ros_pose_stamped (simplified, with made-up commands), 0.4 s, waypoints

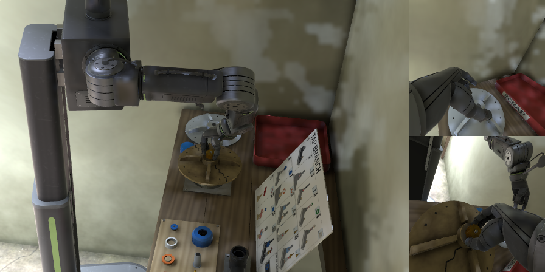R 379 15 104, 0 0 -100, -52 85 0, 25, tips 14 17 105, 20 55 106, 5 55 105, -8 34 50, -18 33 45. L 389 254 148, 71 -29 -64, -38 -92 0, 42, tips 13 -2 105, 13 -77 105, 5 -36 62, -8 -34 55, -18 -33 50. Base. Camera 93 -1470 1279, 14 79 -59, 99 -13 6
right_pose: {position: {x: 0.3791, y: 0.0150, z: 0.1042}, orientation: {x: 0.272, y: -0.962, z: -0.001, w: 0.001}}
right_gripper: {position: 0.0250}
right_thumb: {thumb_x: 0.0139, thumb_y: 0.0174, thumb_z: 0.1047}
right_index: {index_x: 0.0202, index_y: 0.0550, index_z: 0.1058}
right_middle: {middle_x: 0.0050, middle_y: 0.0551, middle_z: 0.1048}
right_ring: {ring_x: -0.0082, ring_y: 0.0338, ring_z: 0.0504}
right_little: {little_x: -0.0181, little_y: 0.0331, little_z: 0.0454}
left_pose: {position: {x: 0.3888, y: 0.2538, z: 0.1477}, orientation: {x: 0.889, y: -0.177, z: 0.414, w: 0.083}}
left_gripper: {position: 0.0423}
left_thumb: {thumb_x: 0.0128, thumb_y: -0.0018, thumb_z: 0.1048}
left_index: {index_x: 0.0129, index_y: -0.0769, index_z: 0.1051}
left_middle: {middle_x: 0.0050, middle_y: -0.0364, middle_z: 0.0622}
left_ring: {ring_x: -0.0079, ring_y: -0.0336, ring_z: 0.0552}
left_little: {little_x: -0.0175, little_y: -0.0332, little_z: 0.0502}
base: {forward: 0.0000, left: 0.0000, turn_left: 0.000}

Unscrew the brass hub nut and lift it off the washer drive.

right_pose: {position: {x: 0.3799, y: 0.0151, z: 0.1045}, orientation: {x: -0.216, y: -0.976, z: -0.006, w: 0.001}}
right_gripper: {position: 0.0322}
right_thumb: {thumb_x: 0.0139, thumb_y: 0.0144, thumb_z: 0.1047}
right_index: {index_x: 0.0197, index_y: 0.0582, index_z: 0.1058}
right_middle: {middle_x: 0.0050, middle_y: 0.0581, middle_z: 0.1048}
right_ring: {ring_x: -0.0083, ring_y: 0.0337, ring_z: 0.0506}
right_little: {little_x: -0.0178, little_y: 0.0331, little_z: 0.0458}
left_pose: {position: {x: 0.3889, y: 0.2526, z: 0.1480}, orientation: {x: 0.889, y: -0.178, z: 0.413, w: 0.082}}
left_gripper: {position: 0.0424}
left_thumb: {thumb_x: 0.0128, thumb_y: -0.0019, thumb_z: 0.1048}
left_index: {index_x: 0.0129, index_y: -0.0767, index_z: 0.1051}
left_middle: {middle_x: 0.0050, middle_y: -0.0372, middle_z: 0.0616}
left_ring: {ring_x: -0.0080, ring_y: -0.0337, ring_z: 0.0551}
left_little: {little_x: -0.0173, little_y: -0.0332, little_z: 0.0503}
base: {forward: -0.0001, left: 0.0000, turn_left: -0.001}
